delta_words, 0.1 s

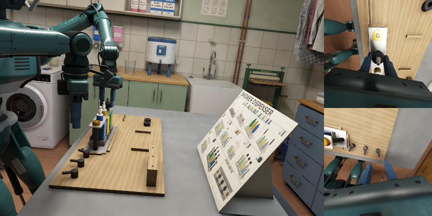R -216 242 671, 0 100 -1, 44 -1 -90, 35. L -202 284 1037, 0 100 0, 98 0 -20, 32. Base. Camera 426, 3 26 97, 99 -10 0

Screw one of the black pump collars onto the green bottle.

R right 0 L right 1 down 1 cw 12 close 32 B500500500
